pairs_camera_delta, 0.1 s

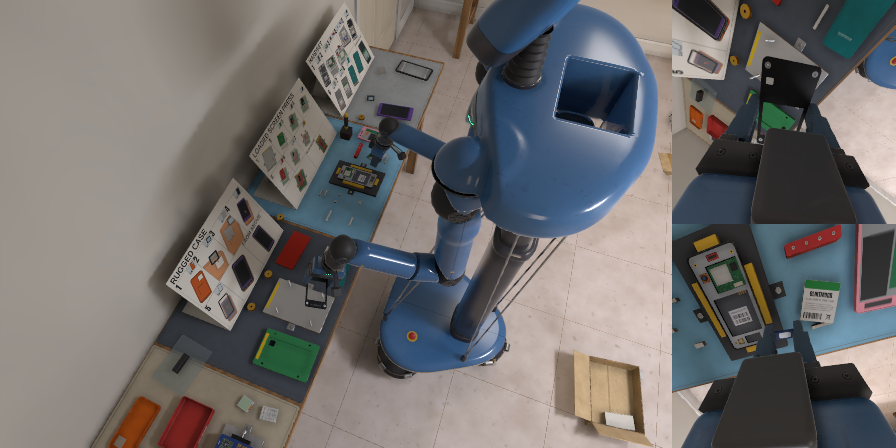R 159 -251 1852, -13 40 91, 47 -78 41, 27. L -54 175 1445, -33 48 81, 94 20 26, 67. Base. Camera 1518, -4 -52 -85

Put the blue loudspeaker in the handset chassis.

R: position x=-11 y=+32 z=-9 rotation rx=-4.4 ry=+2.7 rz=-5.5 grip=-8 | L: position x=+0 y=+0 z=+0 grip=-9 | base forward=+0 left=+0 turn_left=+0.0
